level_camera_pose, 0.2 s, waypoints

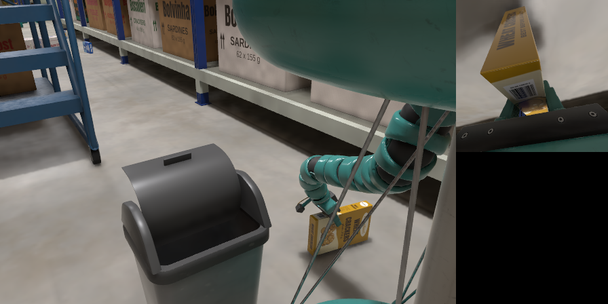R 363 819 1150, 47 87 18, -36 0 93, 40. Camera 955, -1 42 91, 100 4 0
R591705537547587518464500593040

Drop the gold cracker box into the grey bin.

R591687538546587518464500593033
